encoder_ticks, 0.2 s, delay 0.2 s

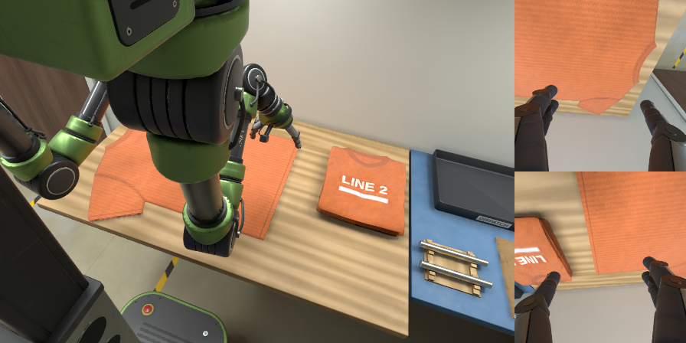R joints -8 3 125 -45 -107 -96, 511 -241 249, 36 0 -93, 0 100 0, 119, tips 0 -68 147, 12 68 148, -12 68 148. L joints -9 3 125 -45 -107 -95, 509 235 248, 36 0 -93, 0 100 0, 120, tips 0 68 147, 12 -69 148, -12 -69 148. Torso joints 710. Base. Camera -186 -394 843, 67 19 -72, 33 -94 6
1955,2082,3466,1540,831,959,119,0,-68,147,12,68,148,-12,68,148,1943,2079,3466,1532,828,967,120,0,68,147,12,-69,148,-12,-69,148,710,0,0,2048

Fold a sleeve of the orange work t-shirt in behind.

1949,2042,3452,1547,836,969,109,0,-64,146,12,62,147,-12,62,147,1917,2007,3472,1545,827,1005,110,0,64,145,12,-63,146,-12,-63,146,710,0,0,2048
